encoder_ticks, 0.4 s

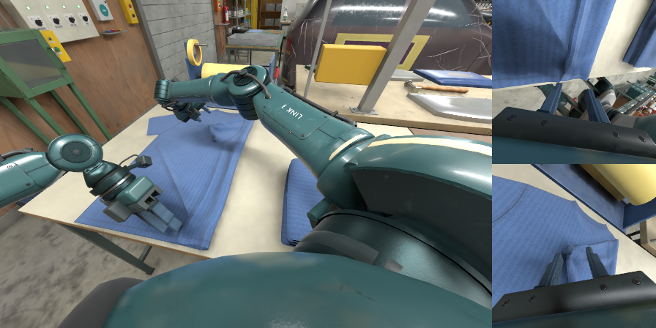R joints 95 11 -118 40 -113 78 -136, 705 -298 905, 35 -63 -69, -26 -78 57, 44. L joints 87 23 -91 99 122 -80 20, 327 -12 893, -51 -28 -81, -63 -52 58, 44. Torso joints 317. Base. Head -38 45. Camera 94 -50 1247, 56 -43 -71, -61 -79 0
3128,2177,707,2502,760,2933,496,44,3035,2310,1008,3175,3431,1142,2272,44,317,0,0,2048,1617,2559

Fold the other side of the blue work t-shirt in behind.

3124,2171,707,2491,760,2931,491,44,3033,2311,1007,3173,3431,1141,2268,44,317,8,6,2050,1617,2559
